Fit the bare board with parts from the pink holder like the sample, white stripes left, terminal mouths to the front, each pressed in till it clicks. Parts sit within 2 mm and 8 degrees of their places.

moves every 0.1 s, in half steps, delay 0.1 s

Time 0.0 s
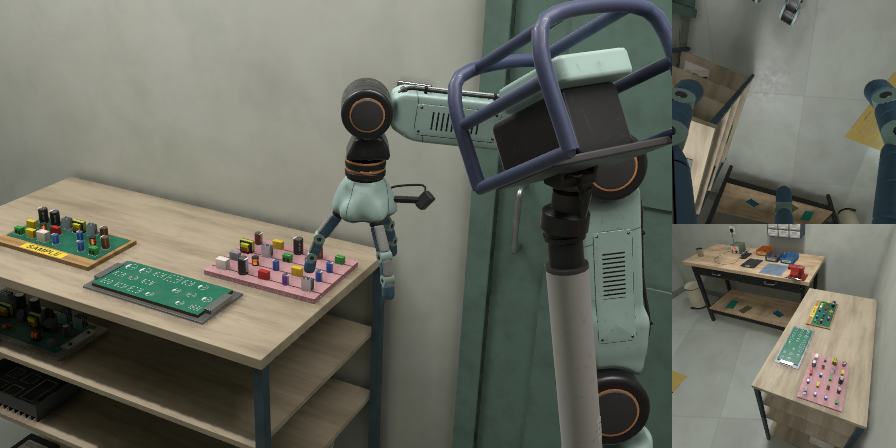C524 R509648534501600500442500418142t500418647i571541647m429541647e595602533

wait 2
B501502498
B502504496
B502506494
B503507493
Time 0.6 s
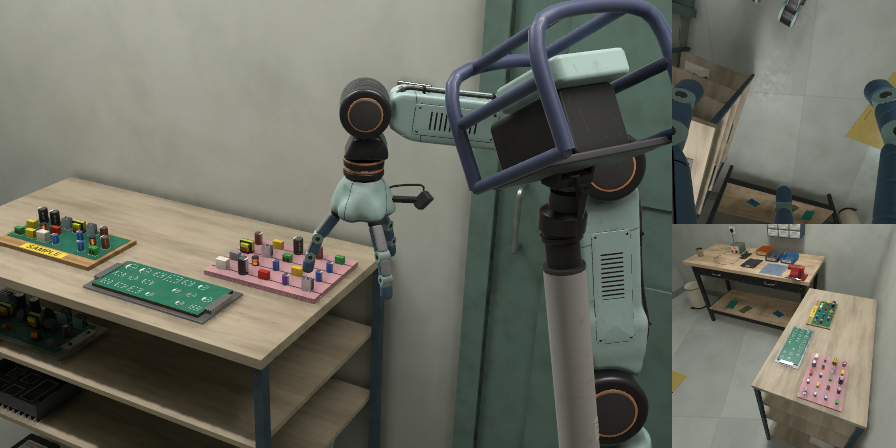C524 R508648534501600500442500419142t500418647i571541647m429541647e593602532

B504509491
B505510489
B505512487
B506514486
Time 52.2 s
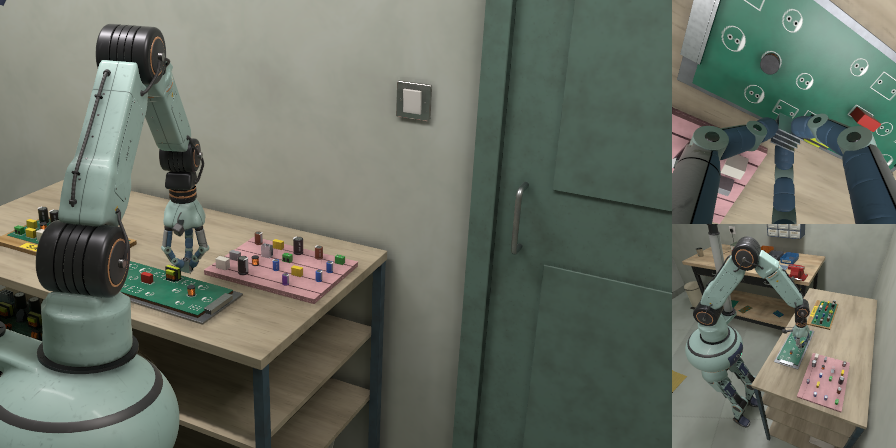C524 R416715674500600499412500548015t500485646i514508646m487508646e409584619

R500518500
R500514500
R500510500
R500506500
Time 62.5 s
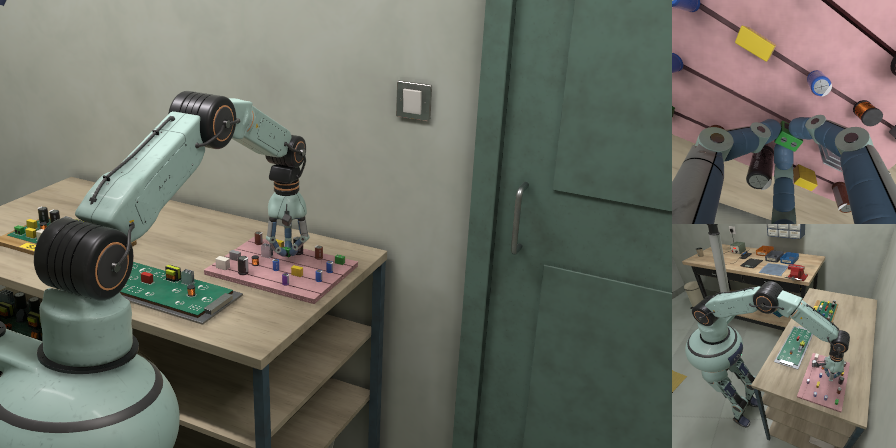C524 R470718704500600499411501546011t500488646i513507646m487507646e435617634

R454442486
R416464475
R396480472
R395492471499502502500
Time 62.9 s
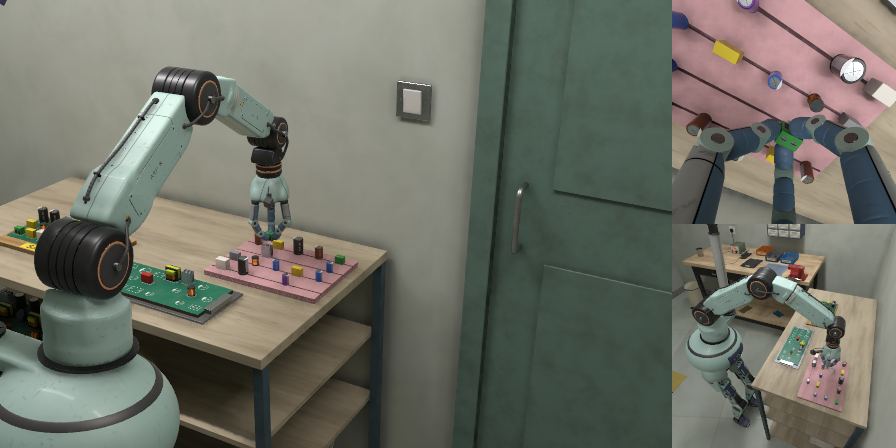C524 R455709700501600500411501546011t500488646i513507646m487507646e426603630

R395498471
R395498471
R392500471m511496495
R392500471
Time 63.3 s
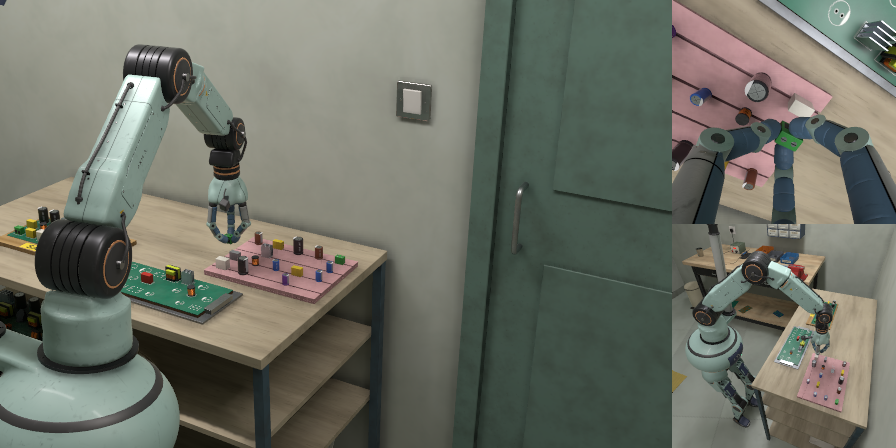C524 R431709693500600499412501547011t500488646i513507646m487507646e415593626

R395500471
R396500469
R393500470501502503500
R393500470i489495494
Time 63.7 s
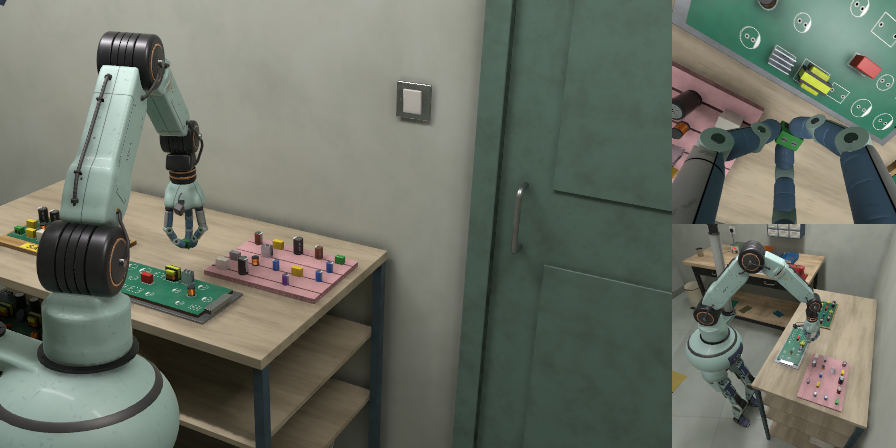C524 R411708687501600500412501547011t500488646i513507646m488508646e407588623

R393502470
R395502471
R393506472
R398510473
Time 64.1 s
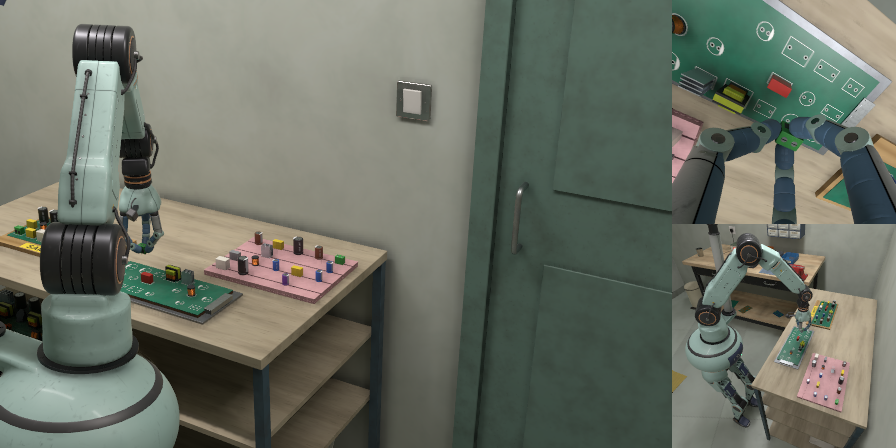C524 R384709680500600500412500548011t500488646i513507646m488508646e394584619

R411518475499502502500
R428524479
R459530490
R487530498
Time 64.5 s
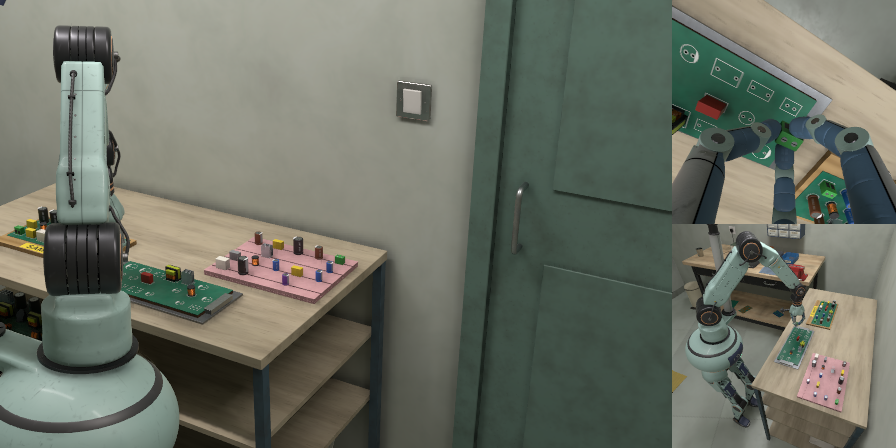C524 R369713675500600500412500548011t500488646i513507646m488508646e387585619

R500520500
hold
hold
hold
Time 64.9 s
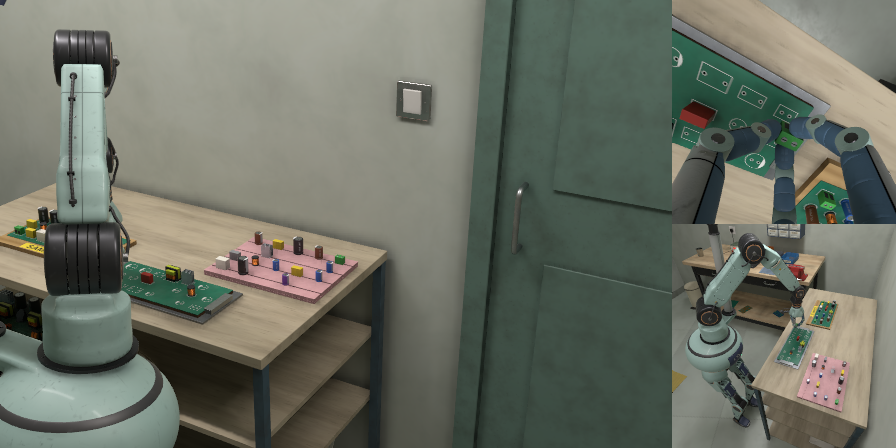C524 R369717675500600499412500548011t500488646i513507646m488508646e386587622

R503510499
R504520498498500499500i488495494
R504522498
R503518499
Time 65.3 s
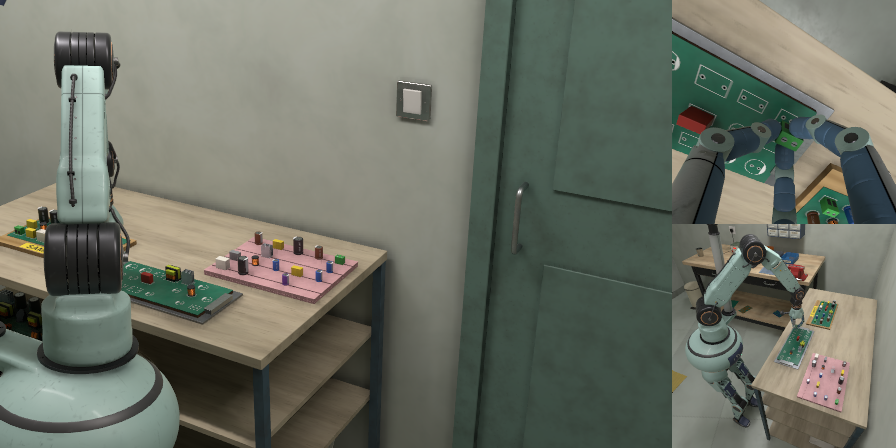C524 R369719675500600499412501548011t500489646i513507646m487508646e386588623

R500514500
R500508500
R500506500
R500506500
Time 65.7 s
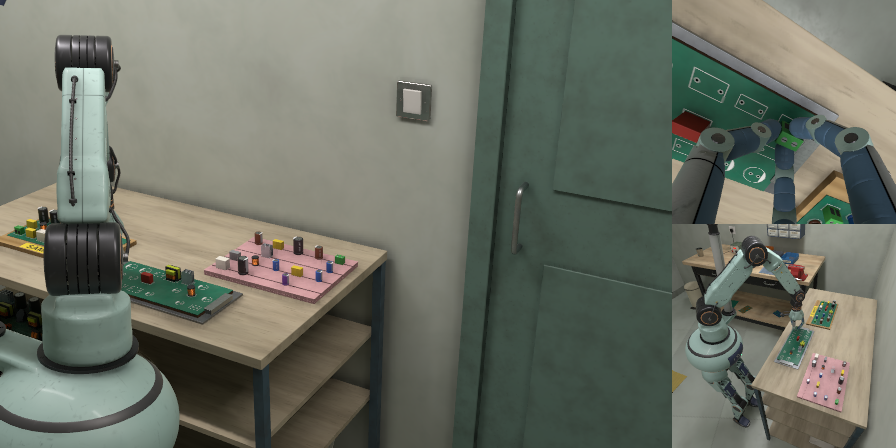C524 R370722675500600499412501548011t500489646i513507646m487508646e386590625

R500504500
R500504500
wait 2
R500506500t500509496i485494492m514495493
R500510500t500516491i476488484m523489485
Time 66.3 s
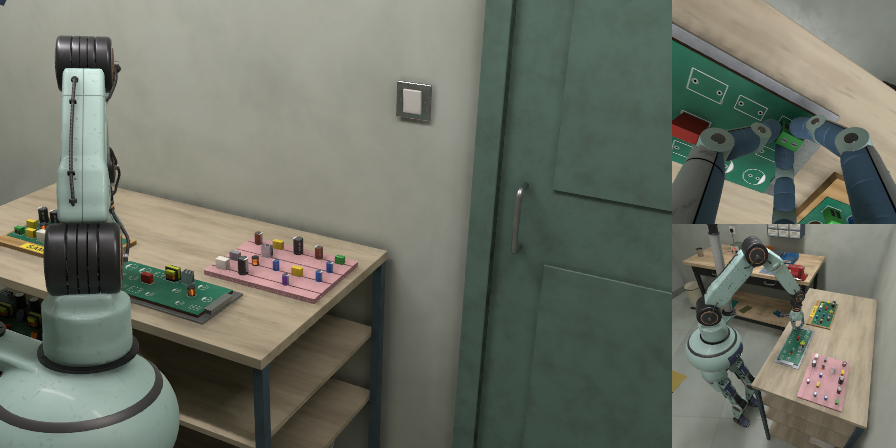C524 R370723675500600499412501548011t500489646i512507646m487508646e386590625

R500514500t500522486i469484476m530485477
R500520500t500522486i469484476
R500524500
R500526500
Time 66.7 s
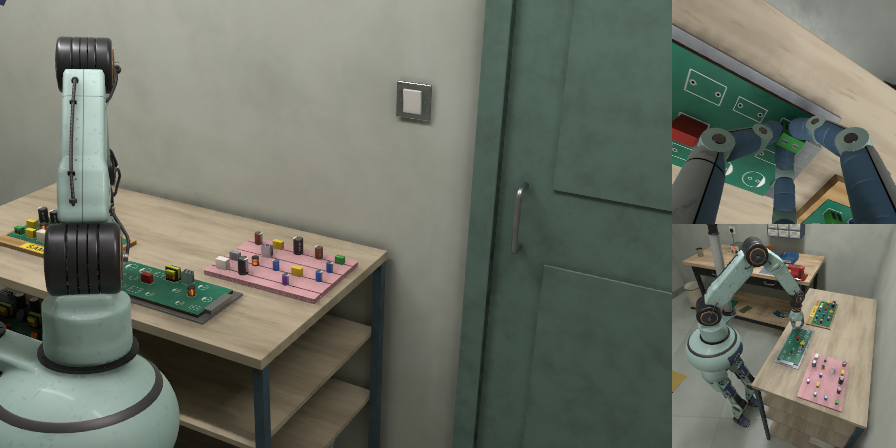C524 R370724675500600499412500548009t500490645i512507645m488507644e385591626

Rt500522485i471483477m528483478
hold
R500510500
R500502500
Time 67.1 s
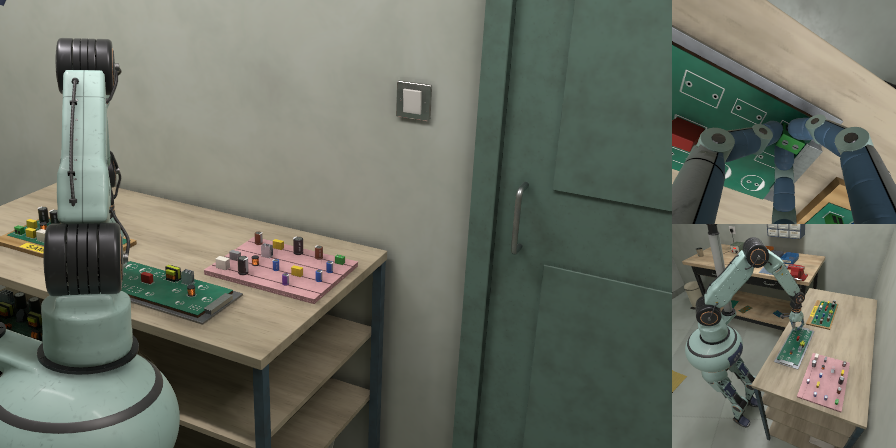C524 R370725675500600499412500548008t500491644i512506645m488507644e385591626

R500500500
R500498500
R500496500
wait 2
Rt500512494i484491491m516491491
Rt500500499i499500500m501500500
Rt500498500i502501500m498501500
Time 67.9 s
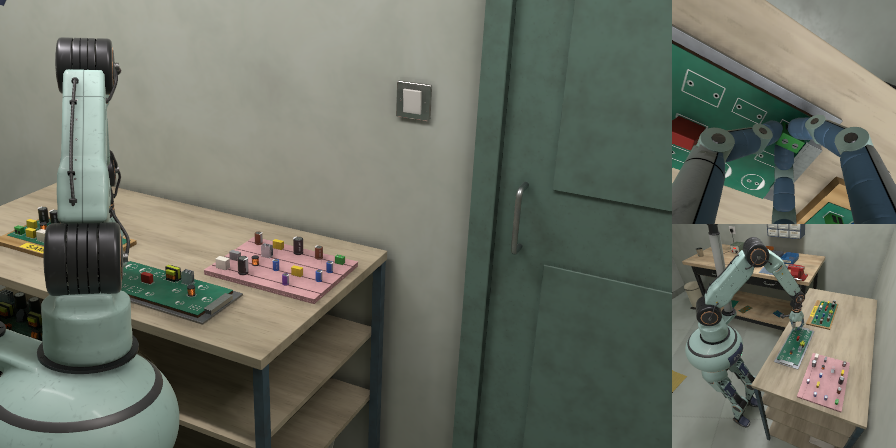C524 R370724675500600499412501548009t500490645i512506645m488507645e385591626

Rt500496499i503502499m497502499
Ri503502499m497502499
Rt500497500
Rt500496501m499500501
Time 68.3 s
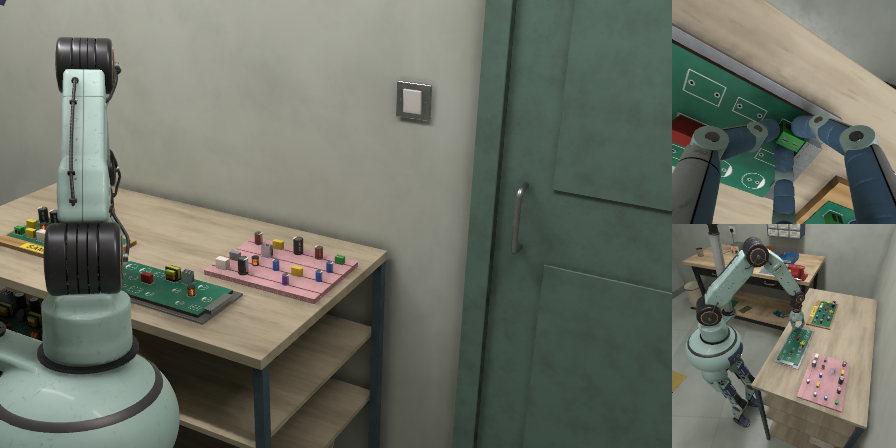C524 R370724675500600499412501548017t500486644i515508645m485509645e385591626

Rt500495501i501501501m499500501
R500494500t500495501i501501501m499501501
R500480500t500497501i501501501m499501501
R501458498t500498501i501501501m499501501
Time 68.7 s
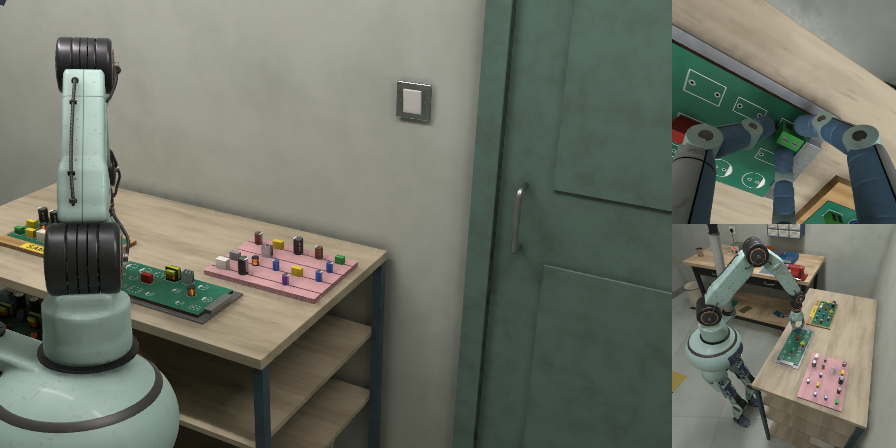C524 R370723675500600499412501548023t500480646i517510646m483510646e386590625

R504436498
R528434502t500501499i498499499m502499499
R568450507t500506497i492495496m508495496
R599470510t500502500i497498499m503498499
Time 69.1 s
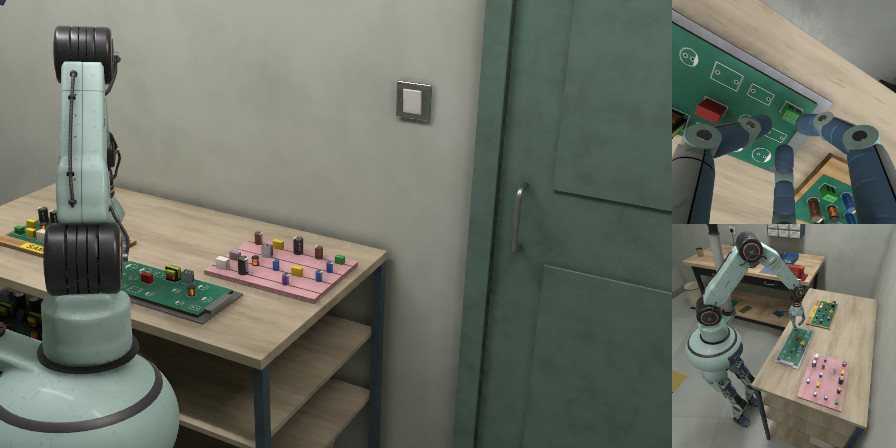C524 R374710675500600499412500548023t500480646i517510646m483510646e391583618

R610484511t500505498i493496497m507496497
R610492511501498498500t500509496i489494494m511494494
R610498511t500497501i504503502m495503502
R610500511t500494503i508505504
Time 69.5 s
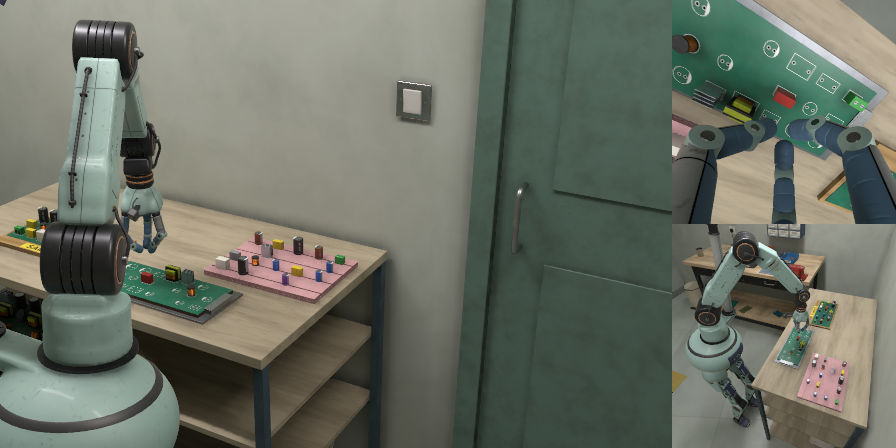C524 R398707678500600499412500548003t500488642i507504641m493504641e402582617

R610500511
R610500511m496502502
R610500511
R609500510
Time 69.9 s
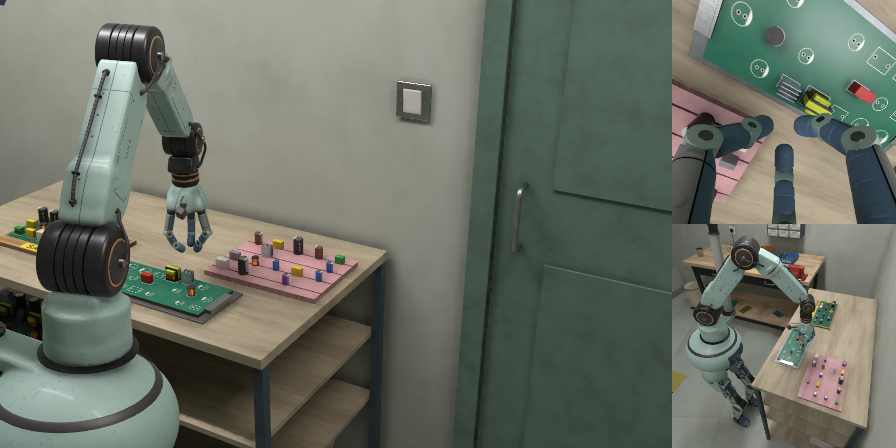C524 R422707680500600499412500547023t500480646i517510646m483510646e412585618

R610500511
R609500510
R610500511
R610502511
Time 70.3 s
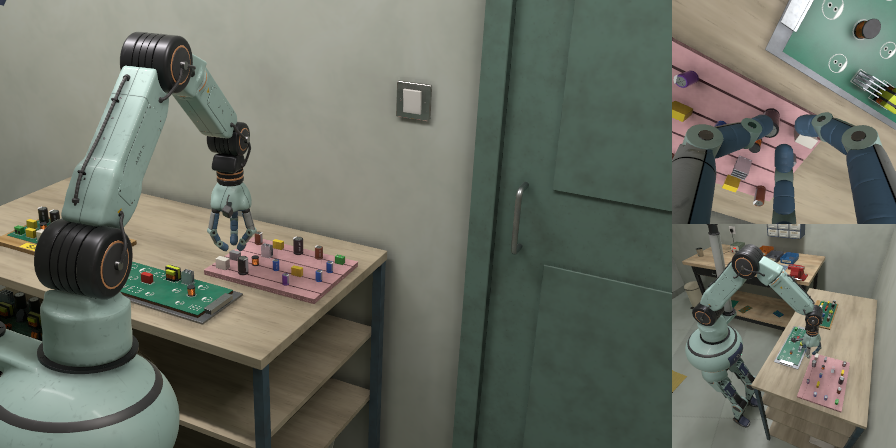C524 R444707682499600499412500547024t500480646i517510646m483510646e421588619

R609506510
R602512510
R590518509
R568522507
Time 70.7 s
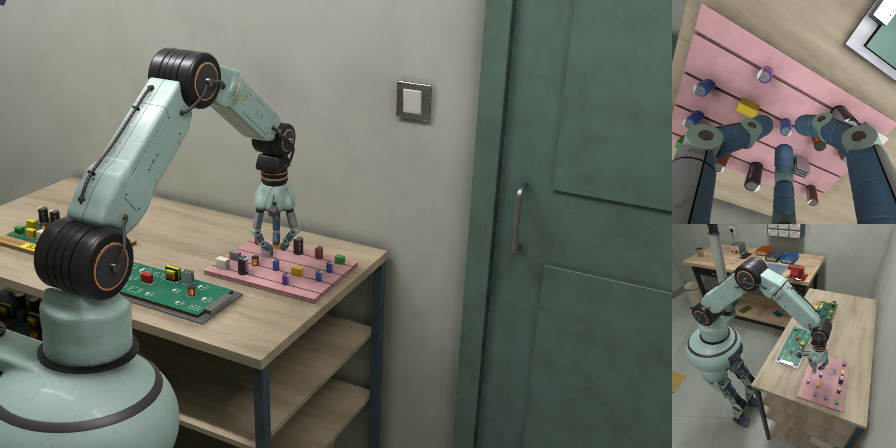C524 R470709685499600499412500548024t500480646i517510646m483510646e435599623

R540524505
R518518502
hold
R500502500
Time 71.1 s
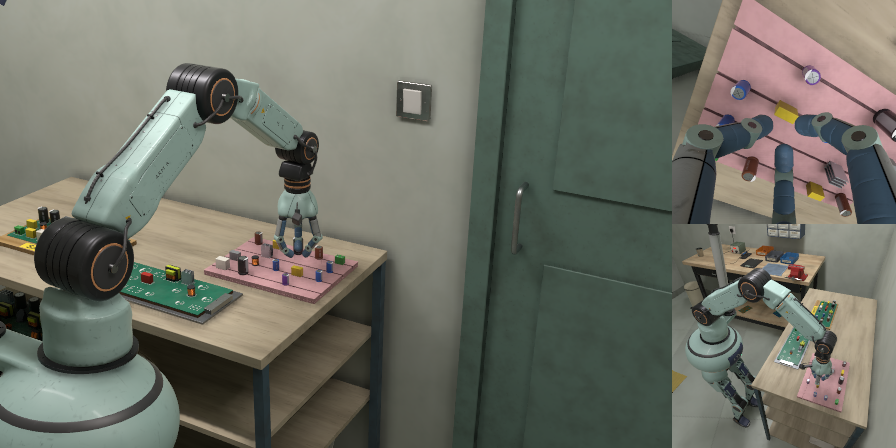C524 R478713686500600499412500548024t500480646i517510646m483510646e438603624

hold
R500500500500498500500
hold
R500500500500500500500
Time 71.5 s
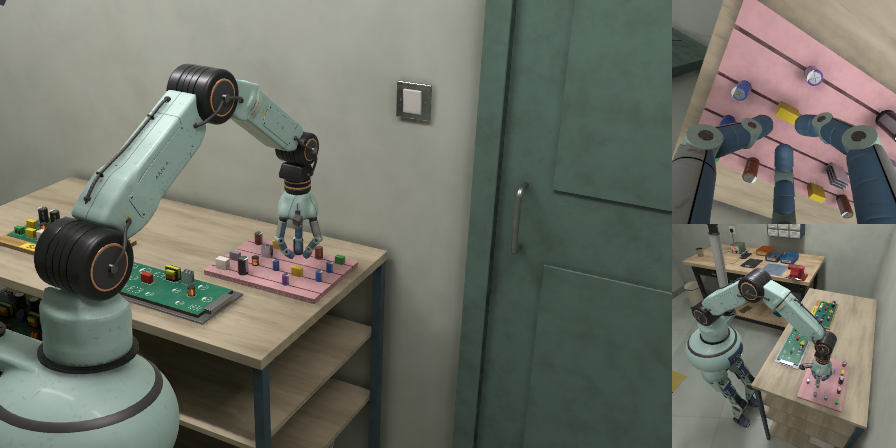C524 R478713686500600499412500547024t500480646i517510646m483510646e438603624

R498506499
R498518499
R500528500500498500500
R500534500
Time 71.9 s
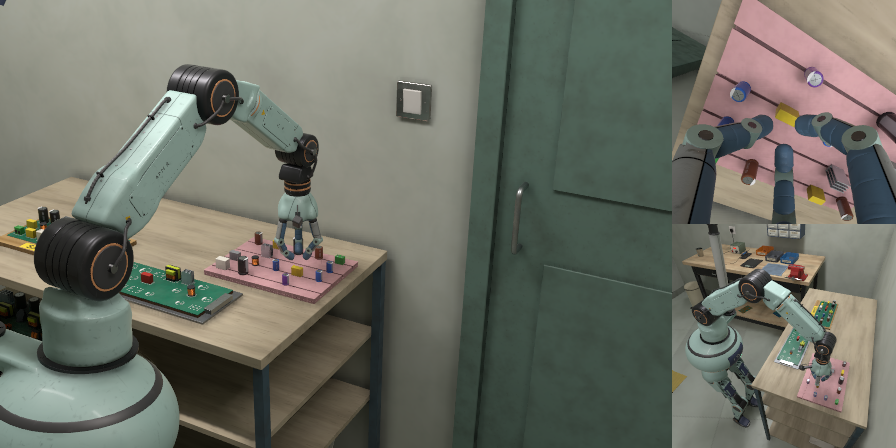C524 R478716686500600499412500547024t500480646i517510646m483510646e439605625

R500534500
R500530500
R500526500
R500516500
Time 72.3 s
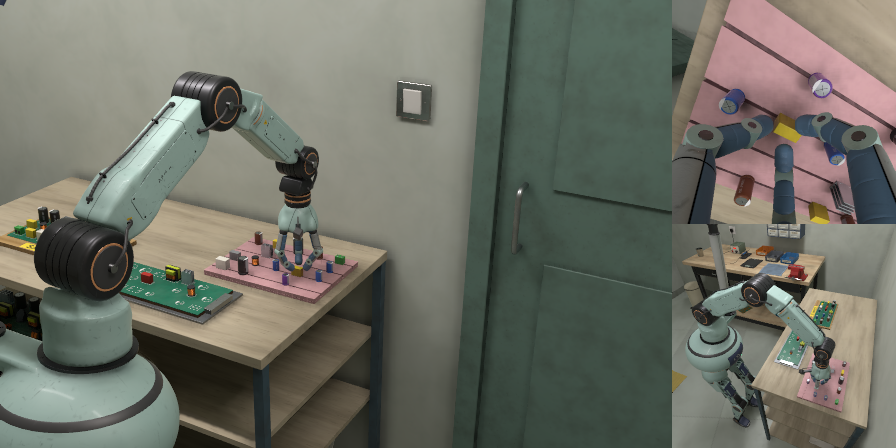C524 R478722686500600499411500546024t500480646i517510646m483510646e440608626

R500508500
hold
hold
Rt500504500i496498500m504498500
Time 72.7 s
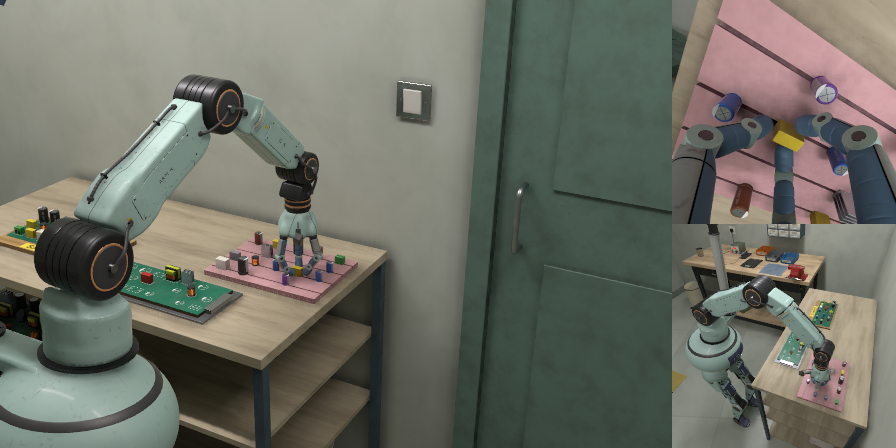C524 R478725686500600499411500546024t500480646i517510646m483510646e440609627

hold
Rt500504500i496498500m504498500
Rt500504500i496497500m504497500
Rt500504500i496497500m504497500
Rt500501500i498499499m502499499
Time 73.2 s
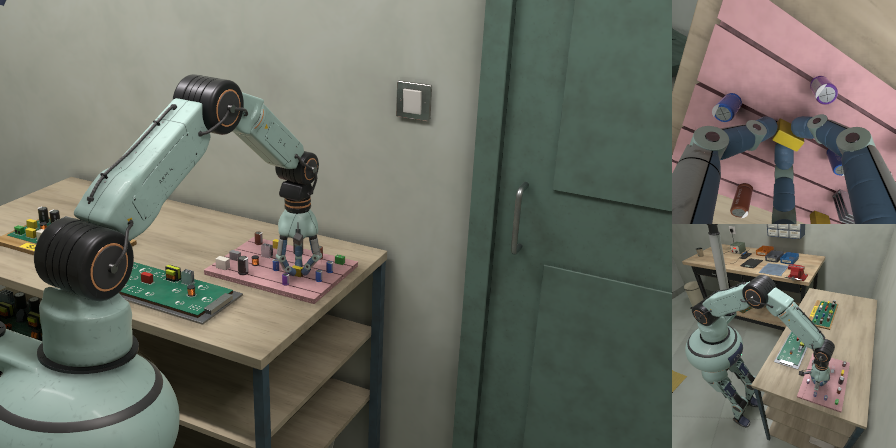C524 R478724686500600499411500546014t500485647i513508647m487507647e440609627

Rt500504497i494497496m506497496
Rt500507496i490494494m510495494
R500498500t500508496i489494494m511494494
R500486500
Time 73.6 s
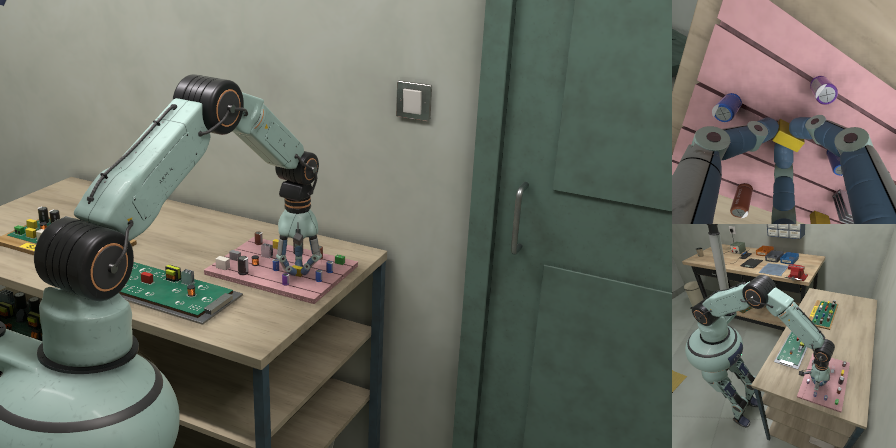C524 R478725686500600499411500546012t500486646i512507646m488507646e440609627

R500472500
R500450500
R493434500
R458442494
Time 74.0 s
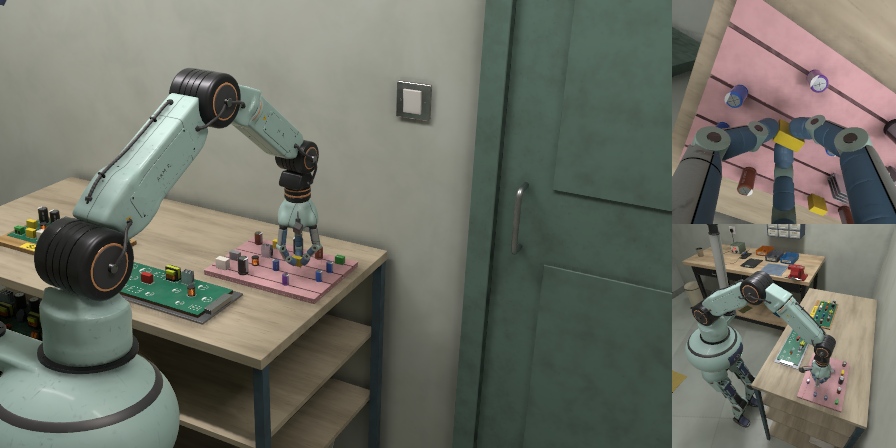C524 R477714686500600500411500546012t500486646i512507646m488507646e438603624

R422460487
R402478485
R395488485
R393496484499502502500
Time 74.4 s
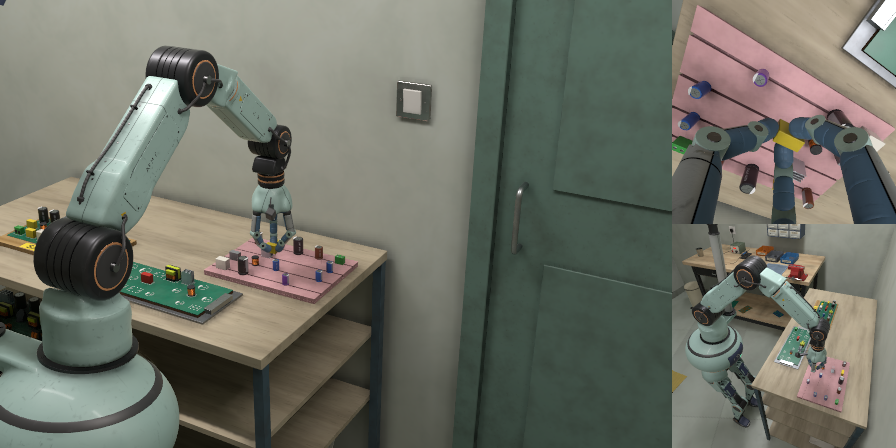C524 R457708683501600500411501546012t500486646i512507646m488507646e427592620

R396498484
R396500484
R396500484
R396500484
